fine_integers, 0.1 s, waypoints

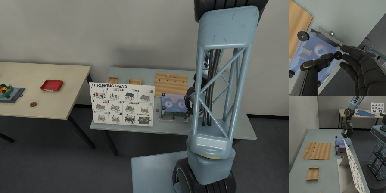R 464 -157 972, 0 0 -100, -95 -31 0, 23, tips 0 -23 176, 30 19 177, 0 23 178, -30 18 177. Base. Camera 15 194 1713, 61 -8 -79, -12 -99 0
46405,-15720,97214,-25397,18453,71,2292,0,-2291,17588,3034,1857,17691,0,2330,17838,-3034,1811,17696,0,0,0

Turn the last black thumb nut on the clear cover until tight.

46437,-15798,97247,-22660,21750,39,728,0,-1324,17292,3034,1704,17656,0,1494,17589,-3034,1591,17643,-2,-2,-1
